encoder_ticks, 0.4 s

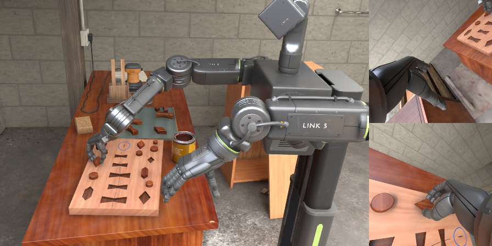R joints 91 5 -114 62 63 -70 97, 656 -33 43, 0 0 -100, 88 -48 0, 22, tips 13 21 104, 20 56 105, 6 55 105, -8 35 47, -18 35 43. L joints 46 128 -40 123 113 -50 8, 353 447 272, 0 0 -100, -100 0 0, 81, tips 13 10 103, 18 -89 104, 3 -90 105, -11 -90 102, -24 -88 86. Torso joints 788. Base. Camera 393 1040 720, -3 -90 -44, -100 1 4
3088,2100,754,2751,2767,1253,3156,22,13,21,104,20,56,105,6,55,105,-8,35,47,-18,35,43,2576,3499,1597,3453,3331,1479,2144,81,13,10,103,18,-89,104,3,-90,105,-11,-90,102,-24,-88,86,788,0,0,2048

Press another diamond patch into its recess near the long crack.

3082,2099,752,2748,2762,1257,3158,7,13,32,102,19,50,103,5,50,103,-8,35,47,-18,35,43,2577,3499,1597,3453,3331,1479,2144,81,13,10,103,18,-89,104,3,-90,105,-11,-90,102,-24,-88,86,788,0,0,2048
